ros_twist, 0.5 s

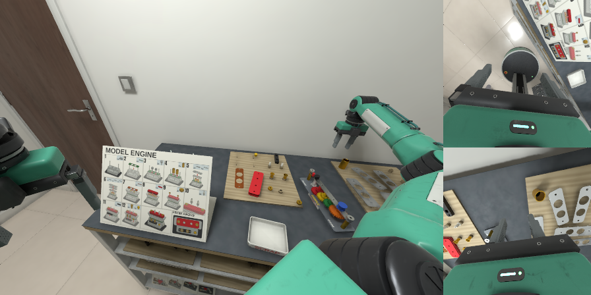R 342 -895 161, 1 1 -100, -67 -75 -2, 48. L 411 122 318, 0 0 -100, 0 -100 0, 110. Base. Head -32 33. Camera 129 -50 561, 71 -44 -55, -53 -85 0

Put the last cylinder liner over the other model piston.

right_twist: {linear: {x: -0.071, y: -0.122, z: -0.106}, angular: {x: 0.01, y: 0.00, z: -0.13}}
right_gripper: {position: 0.048}
left_twist: {linear: {x: 0.000, y: 0.000, z: 0.000}, angular: {x: 0.00, y: 0.00, z: 0.00}}
left_gripper: {position: 0.110}
cmd_vel: {linear: {x: 0.000, y: 0.000}, angular: {z: 0.000}}
head: {pan: 0.00, tilt: 0.00}
